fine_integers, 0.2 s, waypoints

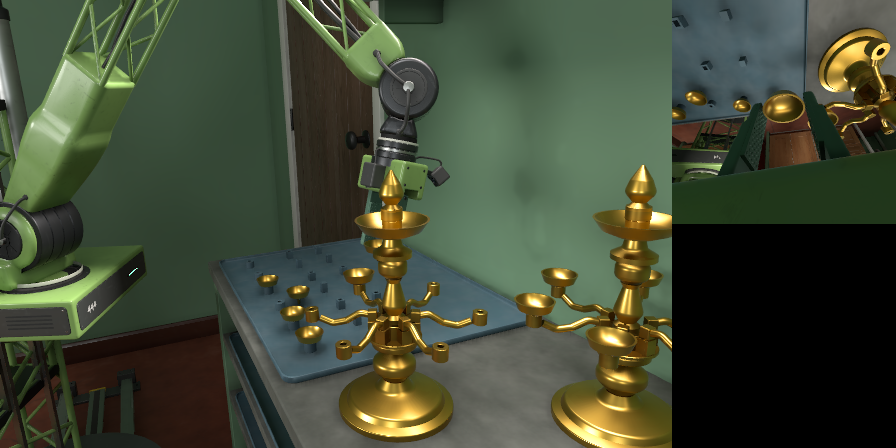R 743 -234 925, -22 -13 -97, 51 -86 0, 46. Base. Camera 704 -1009 1170, -3 97 -25, 100 2 -5
74299,-23382,92470,29424,8033,-3882,4554,0,0,0

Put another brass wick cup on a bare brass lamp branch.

80056,-30311,94263,29605,7389,-3932,3163,2,-8,-2
